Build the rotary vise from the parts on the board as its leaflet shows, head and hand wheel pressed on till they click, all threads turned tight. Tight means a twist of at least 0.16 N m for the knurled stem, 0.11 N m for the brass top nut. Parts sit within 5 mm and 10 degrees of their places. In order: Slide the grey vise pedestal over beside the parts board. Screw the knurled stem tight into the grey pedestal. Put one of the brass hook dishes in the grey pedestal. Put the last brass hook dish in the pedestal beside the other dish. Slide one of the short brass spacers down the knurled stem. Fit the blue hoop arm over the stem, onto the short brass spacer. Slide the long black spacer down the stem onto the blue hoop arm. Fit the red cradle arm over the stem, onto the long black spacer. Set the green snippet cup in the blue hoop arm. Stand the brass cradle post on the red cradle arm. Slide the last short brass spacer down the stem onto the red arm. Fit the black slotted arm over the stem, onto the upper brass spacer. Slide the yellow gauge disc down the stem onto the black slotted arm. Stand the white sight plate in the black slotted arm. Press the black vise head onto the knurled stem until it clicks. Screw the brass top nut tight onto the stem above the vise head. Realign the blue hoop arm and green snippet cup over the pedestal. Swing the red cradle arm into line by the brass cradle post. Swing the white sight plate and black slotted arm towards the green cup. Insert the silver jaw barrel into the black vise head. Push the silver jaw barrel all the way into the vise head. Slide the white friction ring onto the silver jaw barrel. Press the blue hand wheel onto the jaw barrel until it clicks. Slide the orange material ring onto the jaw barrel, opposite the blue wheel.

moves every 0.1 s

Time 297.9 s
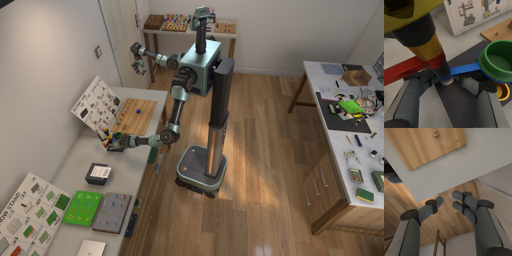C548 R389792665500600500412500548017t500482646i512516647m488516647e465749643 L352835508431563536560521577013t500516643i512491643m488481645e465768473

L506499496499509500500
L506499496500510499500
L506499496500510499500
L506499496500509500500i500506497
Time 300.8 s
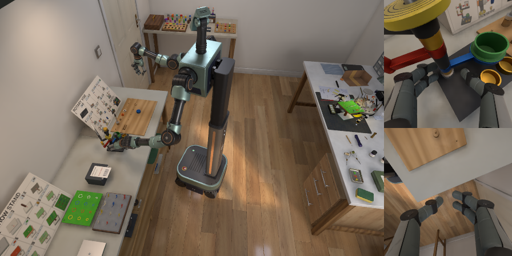C548 R389792665500600500412500548017t500482646i512516647m488516647e465749643 L356832505432564536560521577044t500534647i512473647m488474646e468765468

L516485496500494501500t500495499i500501500
L515487497500497500500t500494498
L510492499t500496499
hold
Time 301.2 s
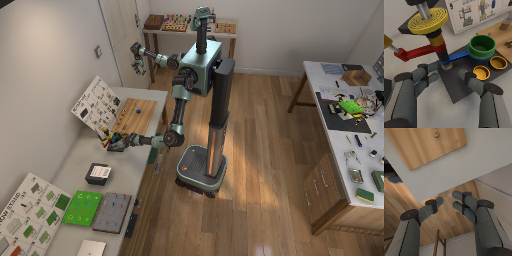C548 R390791665500600500412500548017t500482646i512516647m488516647e465748643 L361828503430564532556521580038t500528645i512473647m488474646e472759461

hold
hold
L508496503497503496500t500504500i500496500m500495500
L516493506494506491500t500511500i500490500m500489500
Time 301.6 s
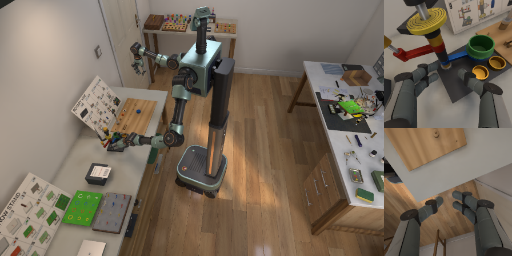C548 R389792665500600500412500548017t500482646i512516647m488516647e465748643 L362828504432566532557521579038t500528645i512473647m488473646e472758460

L523489511490510484500i500490500
L527487516487513479500
L526484520485514478500
L523483522485514480500
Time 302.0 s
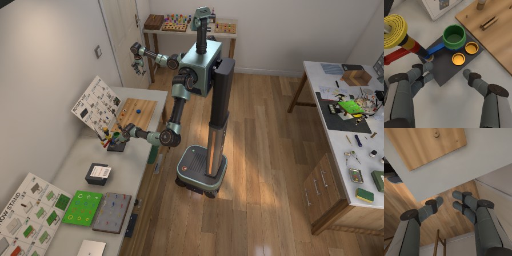C548 R390792665500600500412500548017t500482646i512516647m488516647e465748643 L373823510457586528575517564057t500538645i512464647m488464646e466753457

L515483523484513481500
L503485523484512483500
L493486524484512484500
L482489524486510486500
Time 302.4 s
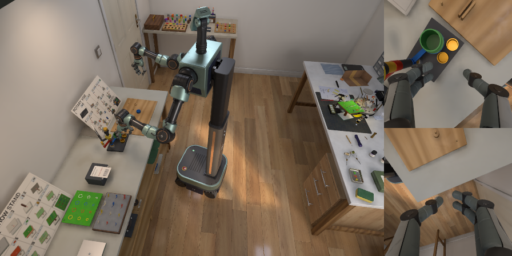C548 R389791665500600501412500548017t500482646i512516647m488516647e465748643 L375818518484598511588509546058t500538645i512463647m488463646e456768477

L467493523489508489500
L462498518493505492500
L469503511496503495500
L482505504498502498500
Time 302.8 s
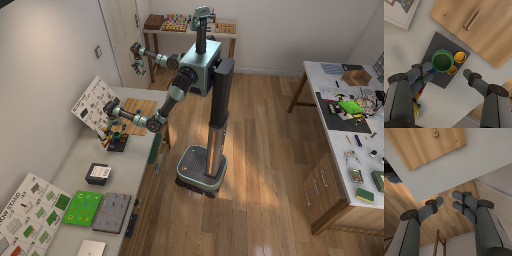C548 R389792666500600500412500548017t500482646i512516647m488516647e465749643 L361817525498600500592502538058t500538645i512463647m488463646e439770502

L494502501
hold
hold
hold
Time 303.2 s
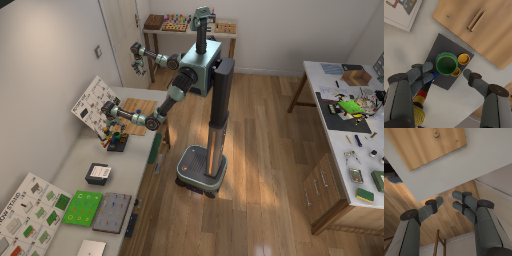C548 R390791665500600500412500548017t500482646i512516647m488516647e465749643 L360818525498600500593502537058t500538645i512463647m488463646e438769504

hold
L500506501
L499512501
L499514501499500499500
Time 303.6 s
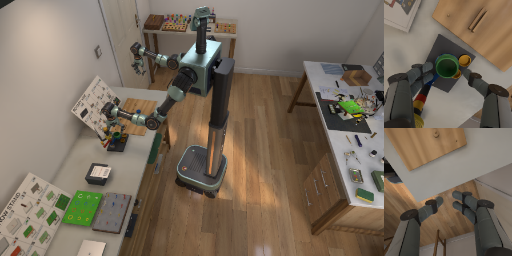C548 R389792665500600500412500548017t500482646i512516647m488516647e465749643 L359821526498600500593502537058t500538645i512463647m488463646e438769505

L499511501
L501507500
hold
L502499500
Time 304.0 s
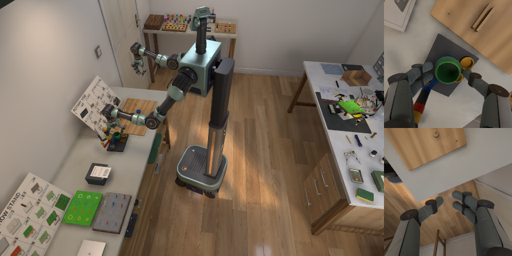C548 R389792665500600500412500548017t500482646i512516647m488516647e465749643 L359825526499600499593502537058t500538645i512463647m488463646e437769507

hold
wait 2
Lt500492500i500508500m500508500
Lt500498500i500502500m500501500
Lt500494499i500505499m500504499
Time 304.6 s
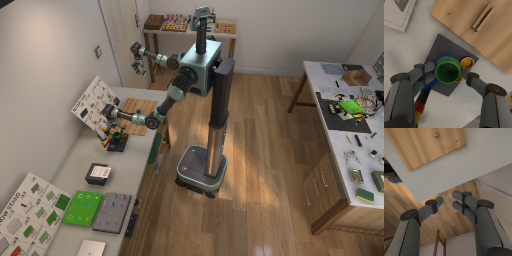C548 R389792665500600500412500548017t500482646i512516647m488516647e465749643 L359825526499600499593502537051t500534645i512467647m488467646e437769507

Lt500495500i500505500m500505500
Lm500504500
Lt500496501i500505501m500504501
Lt500499500i500501500m500500501
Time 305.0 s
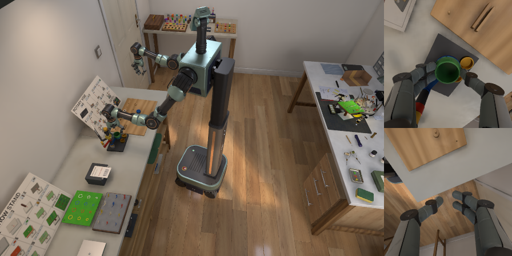C548 R389792665500600500412500548017t500482646i512516647m488516647e465749643 L359825526499600499593502537043t500531646i512470647m488470647e437769507

Lt500495499i500504499m500503500
Lt500491498i500507498m500506499
Lt500489497i500509498m500508498
hold
Lt500488497i500510498m500509498
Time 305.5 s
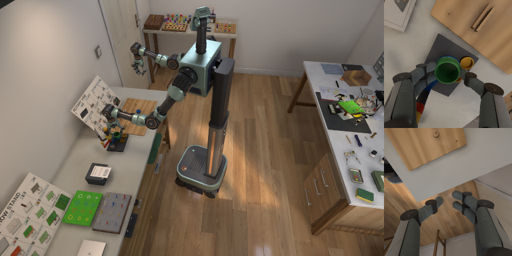C548 R389792665500600500412500548017t500482646i512516647m488516647e465749643 L359825526499600499593502537041t500529645i512471647m488471647e437769507

hold
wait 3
L500498500500498500500
L499498501500496500500
L498499502500495500500
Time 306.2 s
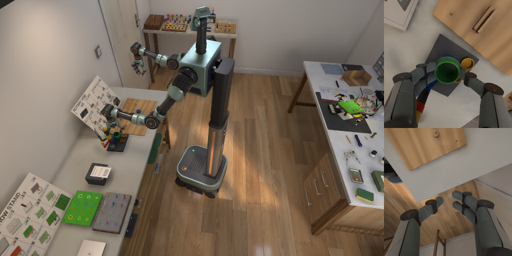C548 R389792665500600500412500548017t500482646i512516647m488516647e465749643 L358825526499600499591502541041t500529645i512471647m488471647e437769507

L496499502500493500500
L495498502500491501500
L495498502500490501500
L496499501500492500500
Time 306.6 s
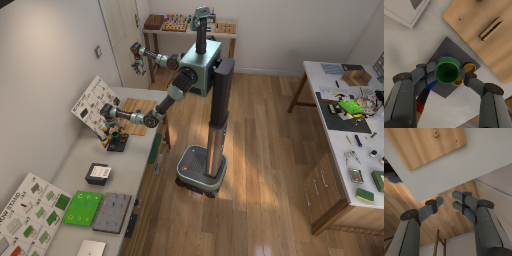C548 R389792665500600500412500548017t500482646i512516647m488516647e465749643 L355825526499600499585502552041t500529645i512471647m488471647e435768509

L497498501500493500500
L498499501
hold
L501498500
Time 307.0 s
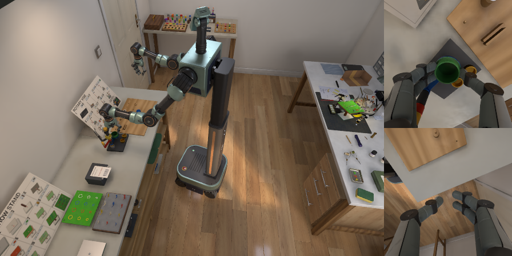C548 R389792665500600500412500548017t500482646i512516647m488516647e465749643 L354825527499600498583502556041t500529645i512471647m488471647e433767510

L502498500500499500500
hold
hold
L502498499500500501500t500494499i500505499m500504499
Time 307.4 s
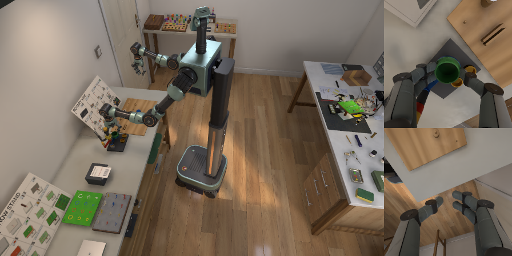C548 R389792665500600500412500548017t500482646i512516647m488516647e465749643 L354825527499600499582502557041t500529645i512471647m488471647e433767510

L503497499501500502500t500501500i500501500m500501500
L503497499t500501500i500498500m500498500
Lt500502500i500497500m500497500
Lt500503500i500496500m500496500
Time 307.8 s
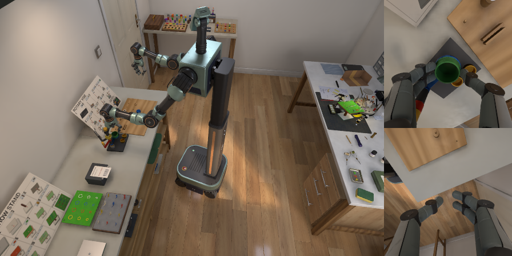C548 R389791665500600500412500548017t500482646i512516647m488516647e465749643 L355824526497600499582502557046t500531645i512469647m488469647e434767509

L501497501t500507500i500493500m500493500
L501490501
L503482500499500501500i500496500m500496500
L511474499497502503500
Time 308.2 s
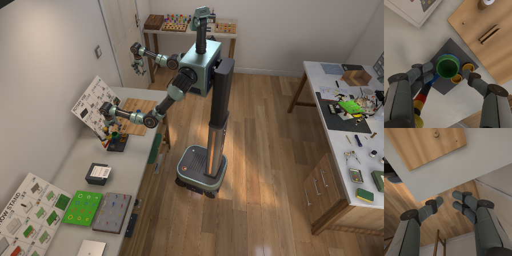C548 R389792665500600500412500548017t500482646i512516647m488516647e465749643 L355819526496600498582504557057t500538645i512463647m488463647e435767508

L520469497495503505500
L532469489495502507500
L540473480497500508500
L536480466500498504500
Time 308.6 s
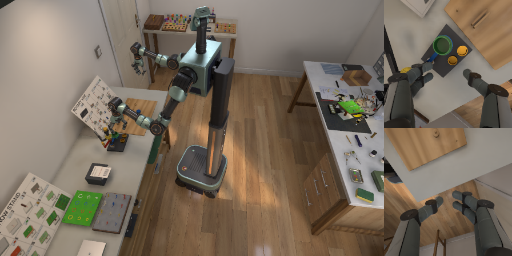C548 R390792665500600500412500548017t500482646i512516647m488516647e465749643 L369807520485599493582516554058t500538645i512463647m488463647e446772495

L525487453502497499500
L511492449504498494500
L500494454504499491500
L496496465503500492500
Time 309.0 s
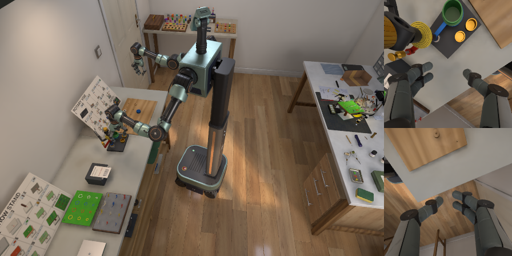C548 R389791665500600501412500548017t500482646i512516647m488516647e465748643 L372804499494600497582506557058t500538645i512463647m488463647e448758470

L496496478502500494500
L499497489501500496500
hold
hold
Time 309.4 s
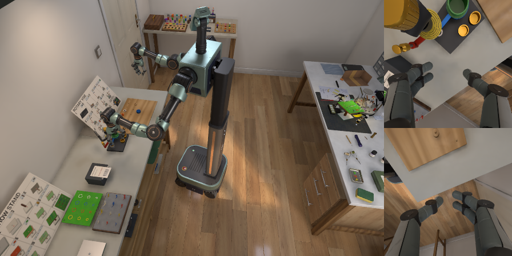C548 R389792665500600500412500548017t500482646i512516647m488516647e465749643 L371804495499600499582501557058t500538645i512463647m488463647e446754468

hold
L495492499501500501500t500497500i500504500m500503500
L487486498502499502500t500488500i500512500m500512500
L477482496503498504500t500488500i500512500m500512500
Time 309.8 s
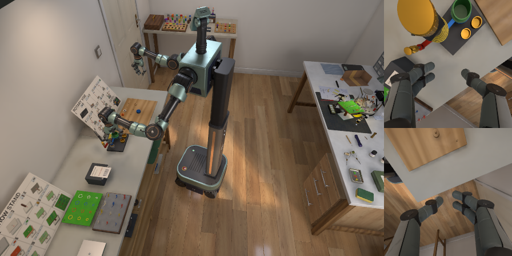C548 R389792665500600500412500548017t500482646i512516647m488516647e465749643 L367800494497600501582502558045t500532646i512469647m488469647e444753469

L468483495504498506500t500488500i500513500m500512500
L463491495504498506500t500498499i500502499m500502499
L465502496504498506500t500494499i500505499m500504499
L474507497503498505500t500498500i500502500m500502500
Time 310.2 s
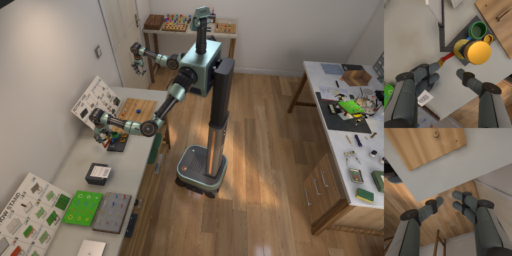C548 R389792665500600500412500548017t500482646i512516647m488516647e465749643 L351798493489599507580504560030t500524645i512477646m488476646e436752475

L484508497502499504500t500495499i500504499m500504499
L494505499t500493498i500506499m500506499
L500501500t500501500i500501500m500499500
Lt500498500i500502500m500501500
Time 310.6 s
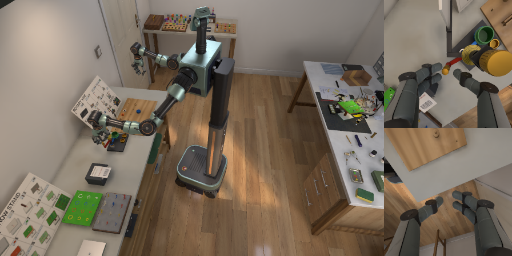C548 R389791665500600500412500548017t500482646i512516647m488516647e465749643 L348801492487599509579505561023t500520644i512481646m488480646e434753478

Lt500501502i500500501m500501501
Lt500499500i500501500m500501500
Lt500495498i500505499m500505499
L501501499t500501500i500500501m500501500
L501507497t500502501i500499501m500500501
